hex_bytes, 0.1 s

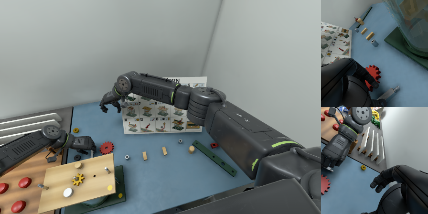R -220 557 416, -4 100 -2, -99 -4 10, 46, tips 13 10 104, 20 68 105, 5 69 105, -9 34 55, -18 33 50. L -333 704 276, 0 100 0, -98 0 -19, 12, tips 13 -21 104, 13 -56 106, 5 -37 63, -8 -34 56, -18 -33 50. Base. Camera 739, 0 79 62, 100 0 0

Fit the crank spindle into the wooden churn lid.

8008008008008008006FA8008008008008008008008008008008008008008008008057FD83C80080480DE817FF7DF800801828800800800800800800800800800800800800800
